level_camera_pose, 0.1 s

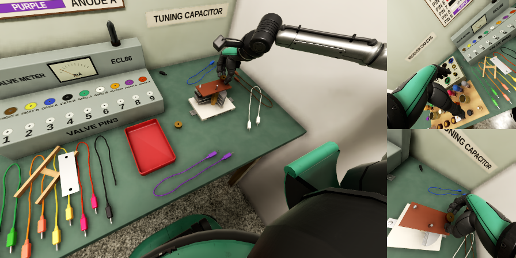R 135 357 487, -1 100 0, -24 0 97, 29, tips 14 25 124, 24 68 125, 6 69 125, -9 40 66, -21 39 59. L -454 190 -25, 0 100 0, 46 0 -89, 96, tips 15 12 123, 21 -106 124, 4 -106 125, -13 -107 122, -28 -104 102. Base. Head -28 47. Camera 1261, 6 81 58, 100 -7 0
R534589372499600500476500597029t500500500i500500500m500500500r500500500l500500500 L386547244500600500546500411096t500500500i500500500m500500500r500500500l500500500 B500500500 E500500

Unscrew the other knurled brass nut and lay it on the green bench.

R534589372499600500526500596029 L386548244
